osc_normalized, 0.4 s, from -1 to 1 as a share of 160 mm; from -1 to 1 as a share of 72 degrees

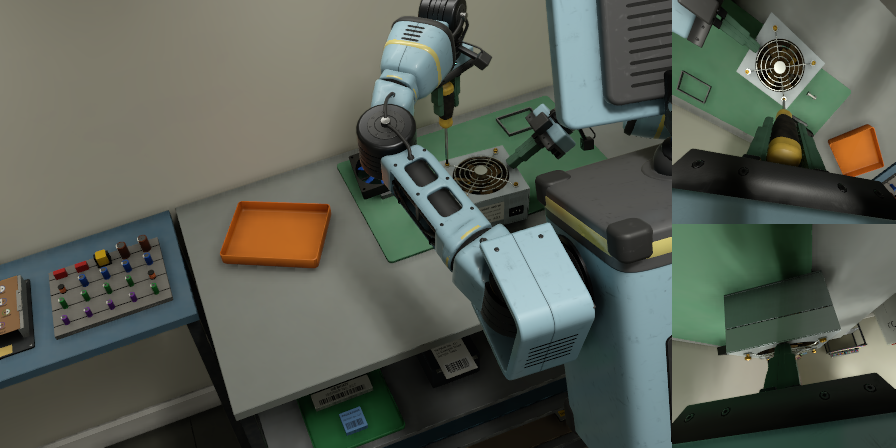R 552 21 113, 3 80 -60, -100 3 0, 0. L 607 146 265, 0 -1 -100, -40 92 -1, 31. Base. Camera -572 575 1235, 69 -10 -71, -26 -96 -13

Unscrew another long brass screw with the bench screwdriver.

[0.000, 0.000, 0.000, 0.000, 0.000, 0.000, 0.99, 0.020, -0.008, 0.001, 0.002, 0.003, 0.704, 1.00, 0.000, 0.000, 0.000]
